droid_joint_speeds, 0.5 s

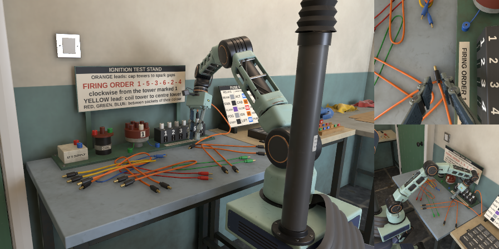R joints 6 43 -18 68 25 90 48, 555 -74 55, -21 32 -92, 94 31 -11, 24. Torso joints 164. Base. Camera -398 655 387, 79 -57 -23, -58 -81 2

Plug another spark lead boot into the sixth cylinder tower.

[-0.06, 0.01, 0.00, 0.14, -0.02, -0.17, 0.01, 0.83, 0.000, 0.000, 0.000, 0.000]
